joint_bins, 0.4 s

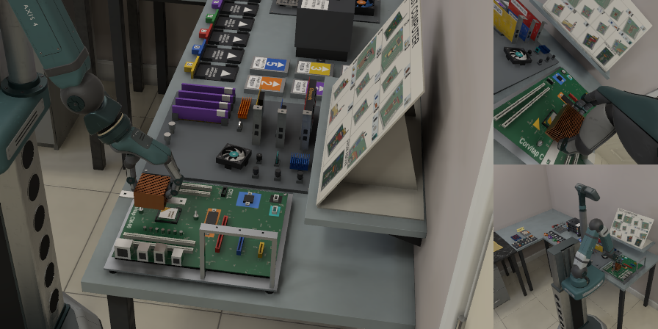R joints -90 26 134 -17 0, 42 451 101, 0 0 -100, 0 100 0, 53, tips 15 12 124, 24 80 126, 6 80 126. Torso joints 624. Base. Camera 1170 791 1040, -79 -11 -60, -16 99 2

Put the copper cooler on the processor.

127 128 128 128 128 100 128 128 128 128 128 128 128 128 128 128 127 128 129
